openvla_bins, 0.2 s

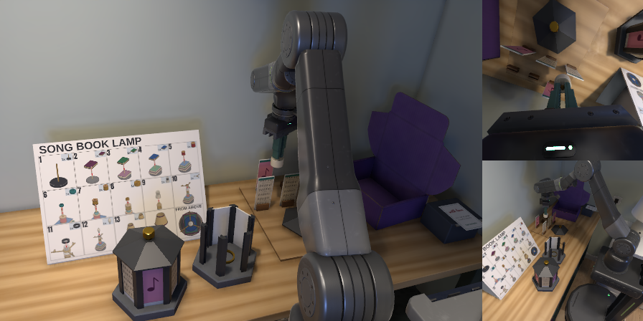R 107 -20 1283, -8 85 51, -67 33 -66, 8. Base. Camera 1633, 8 -85 -52

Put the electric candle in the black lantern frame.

111 137 95 131 111 117 17 128 128 128
